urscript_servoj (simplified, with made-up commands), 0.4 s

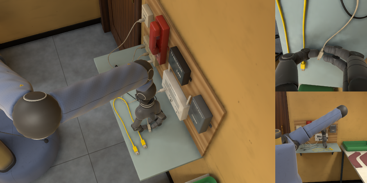R joints 20 118 -44 111 -64 11 121, 385 -836 4, -4 -11 -99, 93 -37 1, 13, tips 0 -18 159, 15 18 160, -15 17 160. Torso joints 567. Base. Camera -102 -1177 1238, 41 34 -85, 64 -77 0
servoj([0.3468, 2.0659, -0.7712, 1.9425, -1.1092, 0.1872, 2.1199])
rq_move(233)
set_thumb([0.000, -0.018, 0.159])
set_index([0.015, 0.018, 0.160])
set_middle([-0.015, 0.017, 0.160])
set_torso([0.567])
set_base([0.000, 0.000, 0.0000])

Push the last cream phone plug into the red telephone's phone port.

servoj([0.3444, 2.0651, -0.7703, 1.9429, -1.1105, 0.1853, 2.1183])
rq_move(242)
set_thumb([0.000, -0.015, 0.157])
set_index([0.015, 0.013, 0.159])
set_middle([-0.015, 0.011, 0.158])
set_base([0.000, 0.000, -0.0001])
